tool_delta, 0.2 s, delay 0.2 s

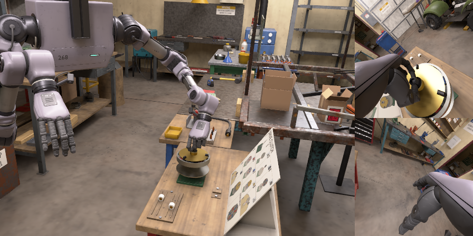R -299 379 771, 0 100 0, 58 0 -82, 96, tips 15 -12 123, 26 105 124, 5 106 125, -16 106 122, -40 102 103. L 101 631 1244, 1 100 1, 43 -1 90, 6, tips 16 -31 108, 22 -60 109, 5 -45 62, -12 -42 56, -28 -40 51. Base. Camera 778, 1 36 93, 100 -4 0

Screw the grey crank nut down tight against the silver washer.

R500500500500500500500 L501497498502501567501t500501500i500500500m500501501r500500501l500500500 B500500500
